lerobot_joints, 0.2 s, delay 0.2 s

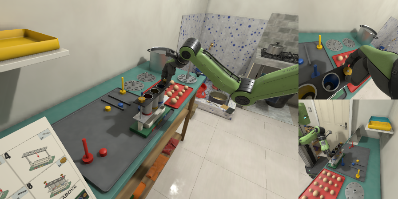R joints 30 30 93 -97 61, 585 -420 195, 18 7 -98, 39 -92 0, 19, tips 8 30 123, 26 63 126, 6 66 126, -10 43 56. Torso joints 766. Base. Camera 481 309 545, 20 -81 -55, -95 -29 7
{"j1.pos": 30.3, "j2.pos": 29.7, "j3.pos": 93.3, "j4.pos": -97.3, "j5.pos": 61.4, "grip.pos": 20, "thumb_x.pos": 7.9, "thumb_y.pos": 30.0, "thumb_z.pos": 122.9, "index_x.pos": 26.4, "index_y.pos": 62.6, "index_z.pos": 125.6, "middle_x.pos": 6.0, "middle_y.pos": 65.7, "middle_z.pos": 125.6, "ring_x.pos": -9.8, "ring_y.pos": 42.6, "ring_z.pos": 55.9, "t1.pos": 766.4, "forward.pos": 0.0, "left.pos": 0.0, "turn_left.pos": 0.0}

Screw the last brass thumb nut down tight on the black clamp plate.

{"j1.pos": 30.9, "j2.pos": 29.9, "j3.pos": 93.6, "j4.pos": -98.3, "j5.pos": 61.5, "grip.pos": 29, "thumb_x.pos": 6.8, "thumb_y.pos": 24.2, "thumb_z.pos": 123.0, "index_x.pos": 26.7, "index_y.pos": 67.1, "index_z.pos": 125.3, "middle_x.pos": 4.3, "middle_y.pos": 71.0, "middle_z.pos": 125.7, "ring_x.pos": -9.8, "ring_y.pos": 42.2, "ring_z.pos": 57.2, "t1.pos": 766.3, "forward.pos": 0.0, "left.pos": 0.0, "turn_left.pos": 0.0}
